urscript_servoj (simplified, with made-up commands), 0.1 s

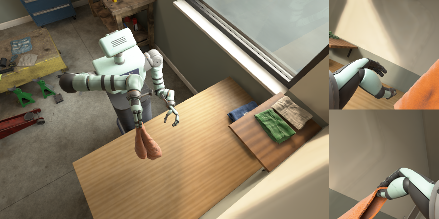R joints 143 48 -102 93 89 -105 127, 557 -103 648, 69 -28 -67, 61 -28 74, 0, tips 12 30 106, 19 40 105, 4 41 106. L joints 18 0 -4 132 32 -70 88, 496 100 339, 54 -81 -23, -84 -51 -17, 45, tips 13 -11 104, 18 -68 105, 3 -68 105. Torso joints 303. Base. Camera 864 -174 1342, -41 26 -88, 49 87 3
right: servoj([2.5022, 0.8373, -1.7736, 1.6219, 1.5487, -1.8406, 2.2185])
right: rq_move(255)
right: set_thumb([0.012, 0.030, 0.106])
right: set_index([0.019, 0.040, 0.105])
right: set_middle([0.004, 0.041, 0.106])
left: servoj([0.3130, 0.0082, -0.0727, 2.3005, 0.5572, -1.2297, 1.5428])
left: rq_move(114)
left: set_thumb([0.013, -0.011, 0.104])
left: set_index([0.018, -0.068, 0.105])
left: set_middle([0.003, -0.068, 0.105])
set_torso([0.303])
set_base([0.000, 0.000, 0.0000])

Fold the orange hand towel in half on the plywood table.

right: servoj([2.5165, 0.8194, -1.7768, 1.5877, 1.5710, -1.8665, 2.2127])
right: set_thumb([0.015, 0.056, 0.095])
right: set_index([0.015, 0.025, 0.098])
right: set_middle([0.004, 0.033, 0.101])
left: servoj([0.2683, 0.0238, -0.0824, 2.3053, 0.5273, -1.1802, 1.5867])
left: rq_move(115)
left: set_thumb([0.013, -0.010, 0.104])
left: set_middle([0.004, -0.068, 0.105])
set_base([0.000, 0.000, 0.0004])
